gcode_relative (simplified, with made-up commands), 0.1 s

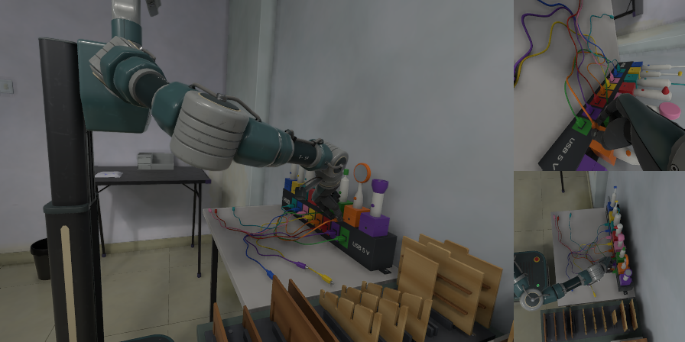R 619 -270 115, 61 -16 -77, 0 98 -20, 0, tips 15 38 124, 16 60 126, 7 45 66, -10 42 59, -22 41 54. Base. Camera 153 -820 355, 35 92 -17, 94 -34 6

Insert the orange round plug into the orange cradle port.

G4 P0
